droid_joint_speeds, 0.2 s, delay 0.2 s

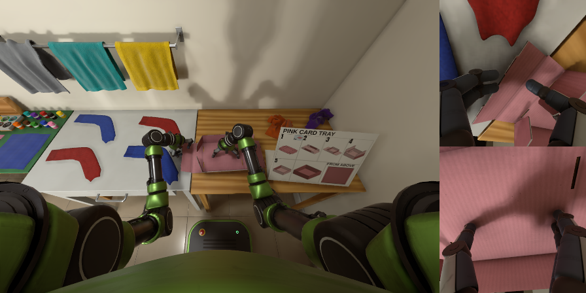R joints -15 12 97 39 -96 113, 518 -34 16, 1 -1 -100, 2 -100 1, 126, tips 0 -73 146, 12 74 147, -12 74 147. L joints 11 6 104 47 -87 119, 545 206 26, 11 -17 -98, 53 -82 20, 40, tips 0 29 129, 12 -28 131, -12 -28 131. Torso joints 557. Base. Head 0 57. Camera 100 2 770, 54 0 -84, 0 -100 0

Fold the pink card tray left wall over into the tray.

[0.00, 0.00, 0.00, 0.00, 0.00, 0.00, 0.08, 0.000, -0.005, -0.001, 0.000, 0.000, 0.000, 0.000, 0.000, 0.000, 0.00, 0.00, 0.00, 0.00, 0.00, 0.00, 0.82, 0.000, 0.000, 0.000, 0.000, 0.000, 0.000, 0.000, 0.000, 0.000, 0.000, 0.000, 0.000, 0.00, 0.00, 0.00]
